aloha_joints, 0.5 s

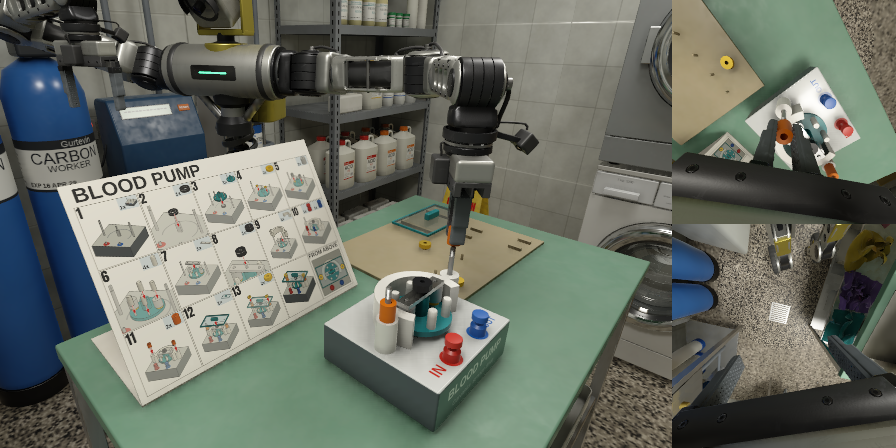R joints 122 52 -90 128 -59 98 -102, 295 -172 314, 0 0 -100, 0 100 0, 110. L joints 100 72 -99 58 93 -91 -91, 437 587 185, 0 0 -100, 97 23 0, 19. Torso joints 475. Base. Camera 1026 580 440, -88 -26 -40, -29 96 1
[1.739, 1.249, -1.733, 1.009, 1.620, -1.595, -1.585, 0.17, 2.127, 0.913, -1.566, 2.232, -1.028, 1.706, -1.783, 1.00, 0.475, 0.000, 0.000, 0.000]

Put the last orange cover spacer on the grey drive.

[1.719, 1.253, -1.733, 1.017, 1.624, -1.575, -1.581, 0.00, 2.127, 0.913, -1.566, 2.232, -1.028, 1.705, -1.783, 1.00, 0.475, 0.000, 0.000, 0.000]
